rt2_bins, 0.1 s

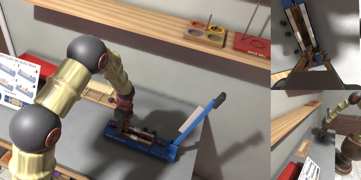R 567 -24 99, 0 0 -100, -98 18 0, 27. Base. Camera -121 -322 1081, 69 25 -68, 42 -90 9

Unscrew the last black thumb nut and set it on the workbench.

0 128 129 128 128 128 98 237 128 128 128
